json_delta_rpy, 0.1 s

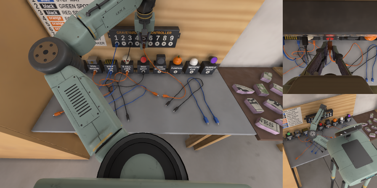R 793 0 233, 26 0 -97, 1 -100 0, 13. Base. Head 1 53. Camera 230 2 538, 60 1 -80, 2 -100 0

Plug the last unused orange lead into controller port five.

{"arm": {"position": {"x": 3.5, "y": 0.2, "z": 0.0}, "rotation": {"roll": 0.0, "pitch": -0.3, "yaw": -0.1}, "grip": 0.00}}
